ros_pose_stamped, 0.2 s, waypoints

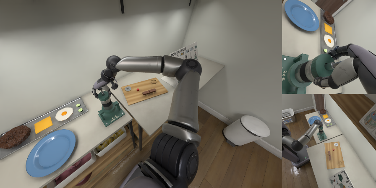R 486 -188 202, -1 -2 -100, 70 72 -2, 51, tips 12 8 105, 20 72 105, 4 72 105, -8 34 51. Base. Head -49 47. Camera 102 -62 586, 45 -51 -73, -75 -66 0
pose: {position: {x: 0.4855, y: -0.1877, z: 0.2017}, orientation: {x: 0.375, y: 0.927, z: -0.009, w: 0.001}}
gripper: {position: 0.0512}
thumb: {thumb_x: 0.0123, thumb_y: 0.0083, thumb_z: 0.1045}
index: {index_x: 0.0203, index_y: 0.0722, index_z: 0.1055}
middle: {middle_x: 0.0044, middle_y: 0.0722, middle_z: 0.1051}
ring: {ring_x: -0.0085, ring_y: 0.0338, ring_z: 0.0515}
base: {forward: 0.0000, left: 0.0000, turn_left: 0.000}
head: {pan: -0.851, tilt: 0.821}

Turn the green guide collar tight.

pose: {position: {x: 0.4859, y: -0.1871, z: 0.2022}, orientation: {x: 0.609, y: 0.793, z: 0.000, w: 0.002}}
gripper: {position: 0.0362}
thumb: {thumb_x: 0.0143, thumb_y: 0.0363, thumb_z: 0.0985}
index: {index_x: 0.0183, index_y: 0.0571, index_z: 0.1035}
middle: {middle_x: 0.0054, middle_y: 0.0572, middle_z: 0.1021}
ring: {ring_x: -0.0085, ring_y: 0.0338, ring_z: 0.0495}
